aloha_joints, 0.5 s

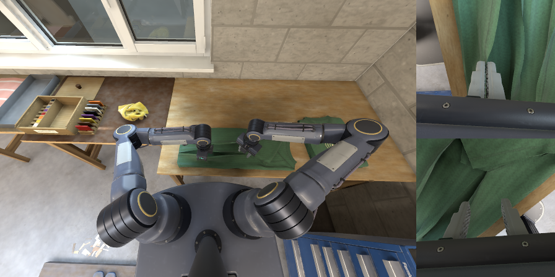R joints 53 67 58 125 -96 70 -65, 353 -209 847, 0 0 -100, -72 -69 0, 42. L joints 26 101 68 114 -108 95 170, 348 5 833, 0 0 -100, 98 -21 0, 2. Torso joints 587. Base. Head -2 61. Camera 39 -4 1583, 48 -2 -88, -4 -100 0
[0.449, 1.755, 1.190, 1.983, -1.889, 1.657, 2.974, 0.02, 0.930, 1.163, 1.016, 2.189, -1.676, 1.219, -1.136, 0.38, 0.587, 0.000, 0.000, 0.000, -0.042, 1.064]

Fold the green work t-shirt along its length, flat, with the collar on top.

[0.441, 1.742, 1.206, 1.957, -1.869, 1.659, 2.960, 0.00, 0.930, 1.163, 1.016, 2.189, -1.676, 1.219, -1.136, 0.38, 0.587, 0.000, 0.000, 0.000, -0.044, 1.063]
